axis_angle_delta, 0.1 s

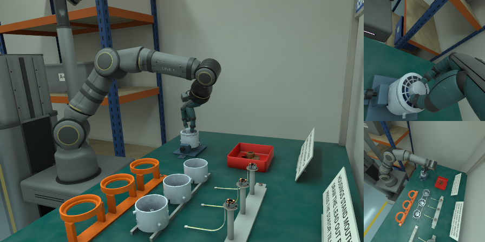R 423 153 83, 0 0 -100, -75 66 0, 11, tips 13 23 104, 13 56 105, 5 38 53. Base. Camera 708 -622 313, -36 90 -24, 93 36 -6

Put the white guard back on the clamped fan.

position: 0.0 0.1 -0.1; rotation: 0.00 0.00 -1.00 19.1; gripper: 0.0; thumb: 0.1 1.6 -0.5; index: 0.3 -1.6 -0.5
base: 0.0 0.0 0.0
